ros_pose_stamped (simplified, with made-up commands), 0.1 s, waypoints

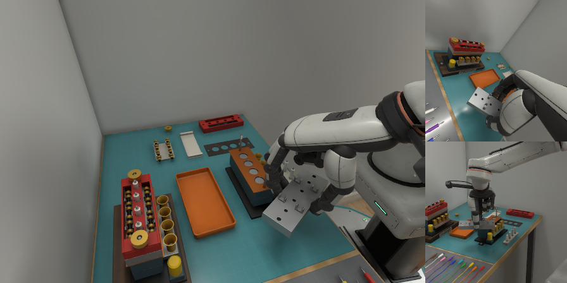R 511 187 130, 0 -1 -100, 62 -78 1, 48, tips 21 32 177, 33 101 178, 8 101 178, -15 61 80, -31 59 72. Base. Camera 713 452 462, -13 -80 -59, -99 15 1
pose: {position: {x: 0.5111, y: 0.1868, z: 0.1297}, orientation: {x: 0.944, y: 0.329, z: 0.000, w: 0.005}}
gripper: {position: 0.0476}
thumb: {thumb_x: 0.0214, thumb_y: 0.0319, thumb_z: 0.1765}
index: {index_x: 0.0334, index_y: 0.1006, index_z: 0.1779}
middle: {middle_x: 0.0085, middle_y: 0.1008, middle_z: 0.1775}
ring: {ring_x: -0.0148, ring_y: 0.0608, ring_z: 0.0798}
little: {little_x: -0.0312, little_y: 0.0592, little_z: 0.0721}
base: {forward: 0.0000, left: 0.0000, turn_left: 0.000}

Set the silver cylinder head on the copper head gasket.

pose: {position: {x: 0.5180, y: 0.1647, z: 0.1549}, orientation: {x: 0.896, y: 0.443, z: 0.000, w: 0.006}}
gripper: {position: 0.0333}
thumb: {thumb_x: 0.0246, thumb_y: 0.0693, thumb_z: 0.1654}
index: {index_x: 0.0314, index_y: 0.0818, index_z: 0.1729}
middle: {middle_x: 0.0079, middle_y: 0.0831, middle_z: 0.1715}
ring: {ring_x: -0.0147, ring_y: 0.0606, ring_z: 0.0798}
little: {little_x: -0.0299, little_y: 0.0582, little_z: 0.0735}
base: {forward: 0.0000, left: -0.0002, turn_left: 0.000}
